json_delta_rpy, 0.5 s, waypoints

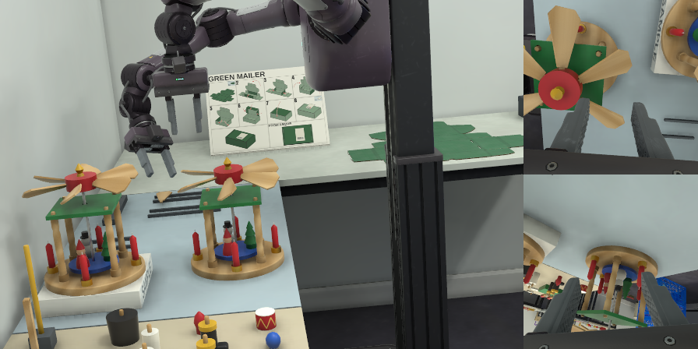R 519 1 165, -29 64 -71, -74 -62 -26, 58. L 421 268 322, 0 0 -100, 100 -1 0, 40. Base. Camera 290 1902 649, -1 -96 -26, -100 3 -9

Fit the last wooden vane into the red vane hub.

{"right": {"position": {"x": 19.6, "y": -185.0, "z": -48.0}, "rotation": {"roll": -9.0, "pitch": 8.5, "yaw": -22.8}}, "left": {"position": {"x": 0.1, "y": -0.9, "z": 0.3}}, "base": {"forward": 0.0, "left": 0.1, "turn_left": 0.0}}
